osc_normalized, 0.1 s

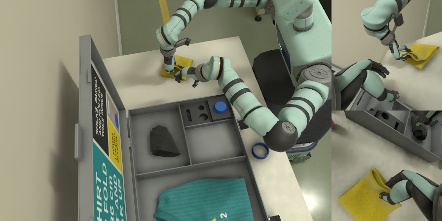R 612 -42 54, -22 -52 -83, 31 77 -56, 2, tips 13 32 104, 17 47 105, 3 47 104. L 571 115 138, 12 -8 -99, -85 51 -14, 47, tips 12 -10 104, 18 -69 105, 3 -70 105. Base. Camera 639 753 1024, 2 -51 -86, -99 8 -7

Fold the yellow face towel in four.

[0.007, 0.018, -0.027, 0.000, 0.000, 0.000, 1.00, 0.000, 0.000, 0.000, 0.000, 0.000, 0.000, 0.000, 0.000, 0.000, 0.000, 0.000, 0.000, 0.000, 0.000, 0.000, -0.18, 0.000, 0.000, 0.000, 0.000, 0.000, 0.000, 0.000, 0.000, 0.000, 0.000, 0.000, 0.000]
